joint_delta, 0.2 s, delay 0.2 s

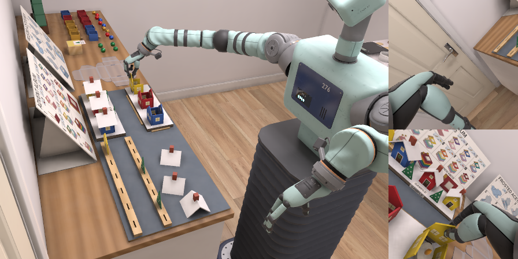R joints 16 73 -4 55 106 -58 -13, 454 -680 106, 8 0 -100, 99 -12 8, 0, tips 13 34 105, 14 45 105, 5 37 55. L joints 69 104 -56 133 98 -74 77, 405 315 285, 0 0 -100, -100 0 0, 81, tips 13 10 103, 18 -89 104, 3 -90 105. Torso joints 319. Base. Camera 813 634 849, -37 -70 -60, -91 41 8

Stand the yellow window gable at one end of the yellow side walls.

R489496506505501509489500t501507498i501493498m500500501 B500500500
